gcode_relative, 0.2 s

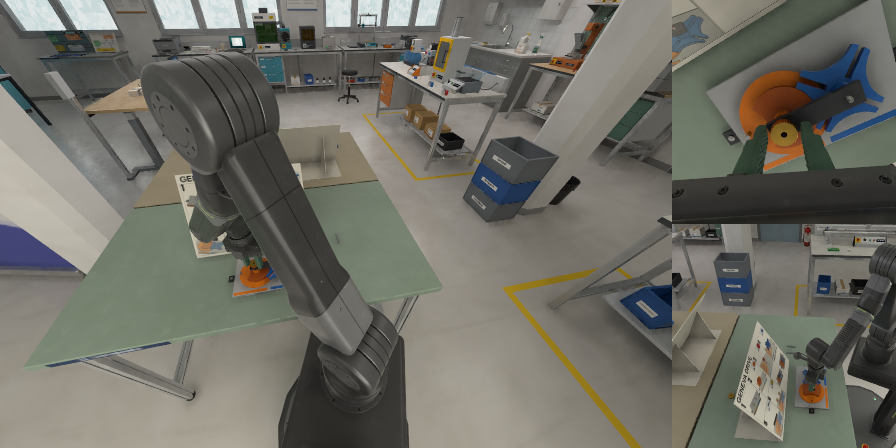R 287 361 71, 0 0 -100, -1 -100 0, 35. Base. Camera -89 17 675, 70 13 -70, 19 -98 0

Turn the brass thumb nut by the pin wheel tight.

G91 G1 X0.4 Y-0.2 Z-0.4 A0.0 B0.1 C3.7 S35.0
